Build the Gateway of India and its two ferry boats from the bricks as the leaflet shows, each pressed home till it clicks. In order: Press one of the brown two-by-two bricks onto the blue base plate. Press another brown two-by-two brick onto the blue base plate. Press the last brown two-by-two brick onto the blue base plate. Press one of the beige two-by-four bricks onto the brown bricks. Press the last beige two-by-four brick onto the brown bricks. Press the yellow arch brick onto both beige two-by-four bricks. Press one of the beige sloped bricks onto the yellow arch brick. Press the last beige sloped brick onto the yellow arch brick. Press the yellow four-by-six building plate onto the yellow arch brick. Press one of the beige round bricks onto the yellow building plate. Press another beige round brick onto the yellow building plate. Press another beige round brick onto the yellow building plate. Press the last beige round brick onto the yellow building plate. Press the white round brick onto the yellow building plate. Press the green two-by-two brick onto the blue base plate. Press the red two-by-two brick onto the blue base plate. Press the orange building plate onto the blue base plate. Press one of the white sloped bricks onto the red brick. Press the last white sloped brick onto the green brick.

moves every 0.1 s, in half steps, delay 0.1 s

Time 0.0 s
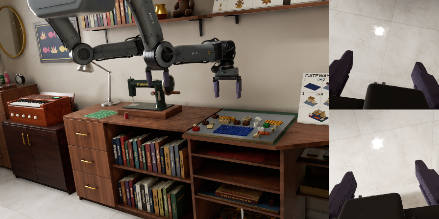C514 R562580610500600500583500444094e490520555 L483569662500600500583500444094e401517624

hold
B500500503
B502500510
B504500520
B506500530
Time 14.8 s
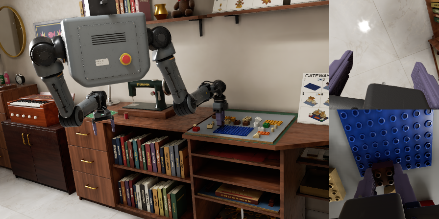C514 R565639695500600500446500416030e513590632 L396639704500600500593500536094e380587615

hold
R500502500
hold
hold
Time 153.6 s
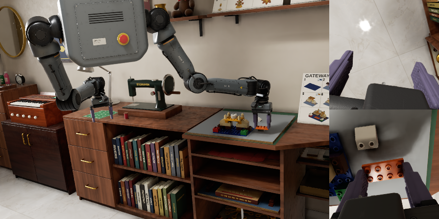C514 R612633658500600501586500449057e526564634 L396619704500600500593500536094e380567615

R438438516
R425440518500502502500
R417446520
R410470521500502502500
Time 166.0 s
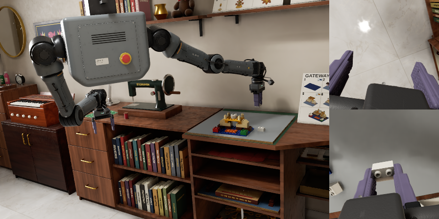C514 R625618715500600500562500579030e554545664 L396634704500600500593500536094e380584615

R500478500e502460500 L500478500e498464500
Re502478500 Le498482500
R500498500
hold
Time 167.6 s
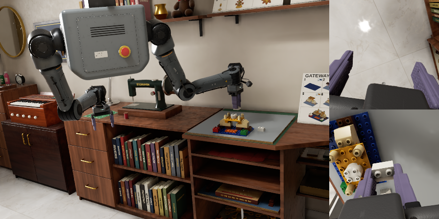C514 R584617694501600501558499581030e510577657 L396631704500600500593500536094e380579615

R405504451
R406504454498496501500
R416504458
R430506466500498500500
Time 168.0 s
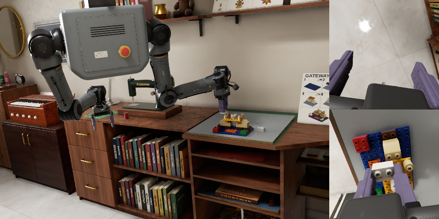C514 R564617684500600500556500583030e488581656 L396631704500600500593500536094e380579615

R451518475500498500500
R471532484
R487542493
R496548499
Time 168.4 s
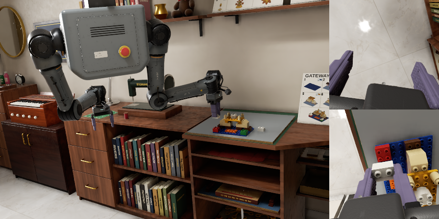C514 R557624680500600500555500583030e480582650 L396631704500600500593500536094e380579615

R500548500
R500544500
R500532500
R500516500
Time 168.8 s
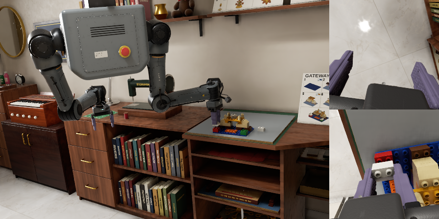C514 R557633680500600500555500583030e483584642 L396631704500600500593500536094e380579615

R500506502
hold
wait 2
R500502500
R498506501500498500500
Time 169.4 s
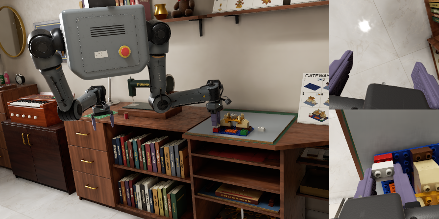C514 R557634681500600500555500583030e483584641 L396631704500600500593500536094e380579615

R498508501
R500508500
R500508500
R500514500
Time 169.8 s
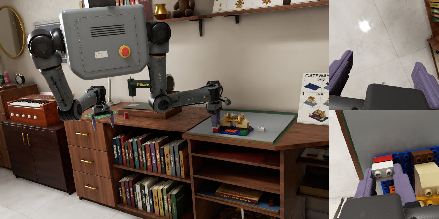C514 R557636681500600500554500584030e484585639 L396631704500600500593500536094e380579615

R498516500
R498518500
hold
hold
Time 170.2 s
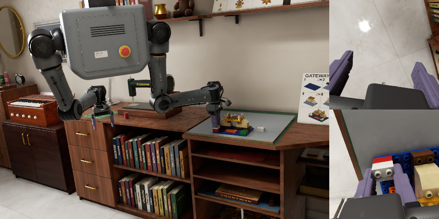C514 R557636681500600500554500584030e484585639 L396631704500600500593500536094e380579615

R500508498
R500500498500500500510
R500498498500500500508
hold
hold
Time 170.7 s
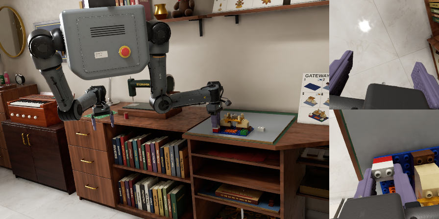C514 R557636681500600500554500584032e484585639 L396631704500600500593500536094e380579615

hold
hold
R500496500
R500478500
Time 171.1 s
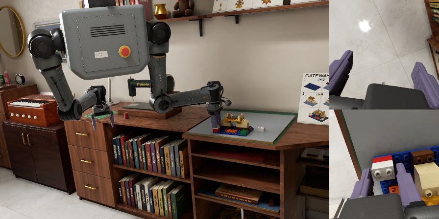C514 R557636681500600500555500584038e484585640 L396631704500600500593500536094e380579615

R500458500500500500506
R500446502
R502442500500502500500
R517450498500512500500
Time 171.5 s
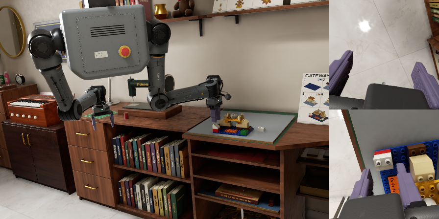C514 R557625681500600500555500583044e480582649 L396631704500600500593500536094e380579615

R536464495500526500500
R563480489500546500500
R584494486500562500500
R594500486498570500500
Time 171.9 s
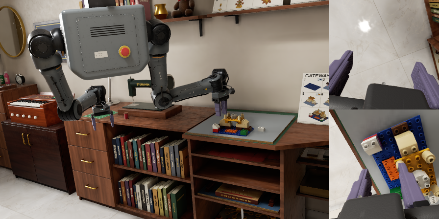C514 R570620679500600500579500561044e491582651 L396631704500600500593500536094e380579615

R596500487500574500500
R597500485500574500500
R597500485500572500500
R598502485500572498500
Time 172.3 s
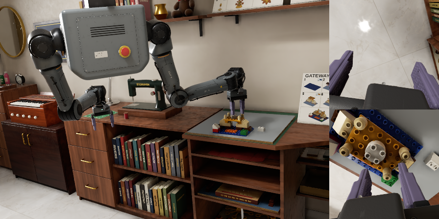C514 R591620675499600500600501508044e510581646 L396631704500600500593500536094e380579615

R597508485500572498500
R590518485500568498500
R579528489500560498500
R560534490500546500500
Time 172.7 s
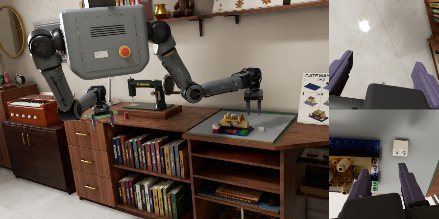C514 R611624672500600500590500457044e527575642 L396631704500600500593500536094e380579615

R539538493500530500500
R519546497500514498500
R504548499500504498500
R498536500
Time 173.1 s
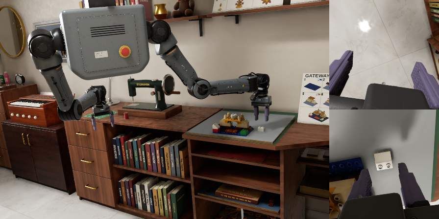C514 R617633671500600500583500444044e533572640 L396631704500600500593500536094e380579615

R500520502
R500510502
hold
R500500500
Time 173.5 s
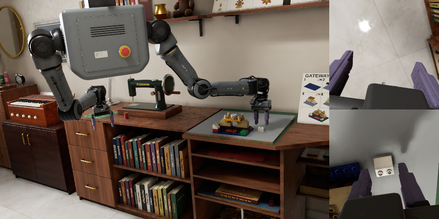C514 R617636671500600500583500444044e533572640 L396631704500600500593500536094e380579615

hold
R500502500
R500514500500502500500
R500526500500504500500
R500530500
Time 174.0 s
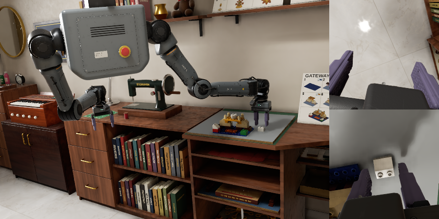C514 R617639671500600500582500443044e533572640 L396631704500600500593500536094e380579615

R500528500500500500460
R500516500500500500460
R500506500500500500460
hold
